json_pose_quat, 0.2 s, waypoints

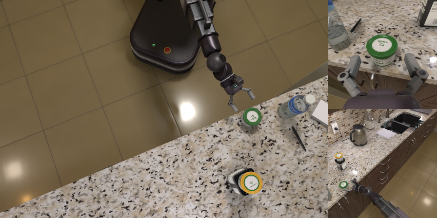R 600 520 984, 52 83 -22, 85 -53 0, 70. Camera 945 330 2020, -20 -8 -98, -38 92 0
{"arm": {"position": [0.600, 0.520, 0.984], "rotation": [0.302, -0.684, -0.379, -0.545], "gripper": 0.070}}

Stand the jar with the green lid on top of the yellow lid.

{"arm": {"position": [0.603, 0.524, 0.965], "rotation": [0.284, -0.710, -0.393, -0.510]}}
